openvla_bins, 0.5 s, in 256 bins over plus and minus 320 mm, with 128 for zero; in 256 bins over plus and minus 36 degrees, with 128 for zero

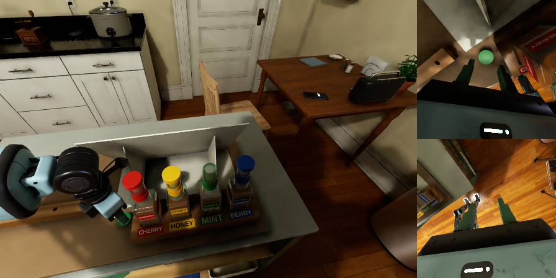R 438 35 322, 0 71 71, 99 11 -11, 49. L -257 210 494, 0 71 70, 82 40 -42, 52. Base. Head -1 45. Camera 574, 0 -71 -71

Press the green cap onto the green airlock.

128 128 128 128 128 128 113 128 132 132 128 128 128 120 128 128 128 128 128
